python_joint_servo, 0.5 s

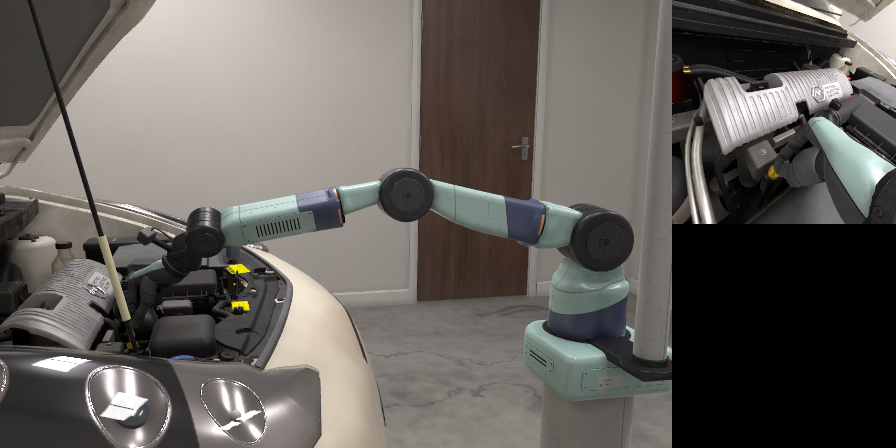R joints -82 77 4 23 -28 40 67, 159 884 820, -19 33 -92, 81 59 5, 0, tips 16 39 124, 17 49 125, 6 44 67, -10 41 60, -21 40 54. Camera -1082 713 1211, 97 -18 -17, -19 -98 0
arm.servo_j([-1.426, 1.343, 0.076, 0.406, -0.494, 0.690, 1.175])
arm.gripper.move(0.000)
arm.move_thumb(0.016, 0.039, 0.124)
arm.move_index(0.017, 0.049, 0.125)
arm.move_middle(0.006, 0.044, 0.067)
arm.move_ring(-0.010, 0.041, 0.060)
arm.move_little(-0.021, 0.040, 0.054)

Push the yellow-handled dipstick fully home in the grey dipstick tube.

arm.servo_j([-1.432, 1.381, 0.069, 0.383, -0.498, 0.689, 1.184])
arm.move_thumb(0.015, 0.050, 0.121)
arm.move_index(0.018, 0.043, 0.122)
arm.move_middle(0.006, 0.045, 0.066)
arm.move_ring(-0.010, 0.041, 0.058)
arm.move_little(-0.021, 0.041, 0.053)
